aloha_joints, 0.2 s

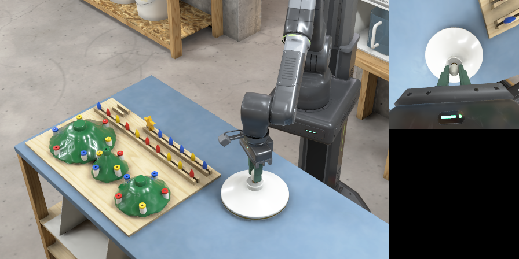R joints -12 38 84 0 57 -127, 567 43 87, 0 0 -100, -66 -76 0, 22. Torso joints 479. Base. Camera 1756 582 1298, -67 -40 -63, -49 87 -4
[-0.211, 0.669, 1.472, 0.003, 1.000, -2.218, 0.20, 0.479, 0.000, 0.000, 0.000]

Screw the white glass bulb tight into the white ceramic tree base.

[-0.210, 0.672, 1.473, 0.003, 0.996, -1.777, 0.14, 0.479, 0.000, 0.000, 0.000]
